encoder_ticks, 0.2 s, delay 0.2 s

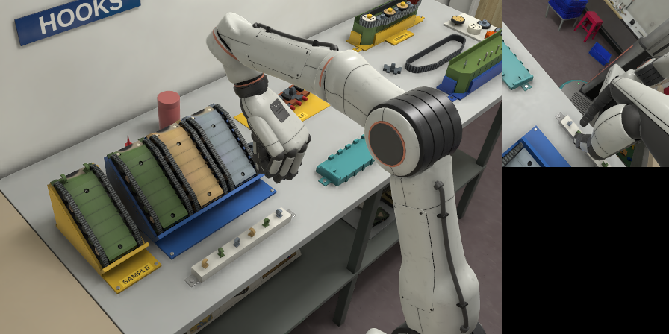R joints 21 20 85 -55 128 111, 493 -215 958, 14 5 -99, -99 -2 -14, 5, tips 22 47 176, 22 85 178, 9 62 106, -14 57 93, -30 55 84. Torso joints 395. Camera 83 585 1773, 37 -65 -67, -84 -54 6
2289,2276,3014,1425,3509,3308,5,22,47,176,22,85,178,9,62,106,-14,57,93,-30,55,84,395

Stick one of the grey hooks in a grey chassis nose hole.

2308,2369,2992,1402,3598,3407,6,22,47,176,22,86,178,9,62,106,-14,57,93,-30,56,84,395
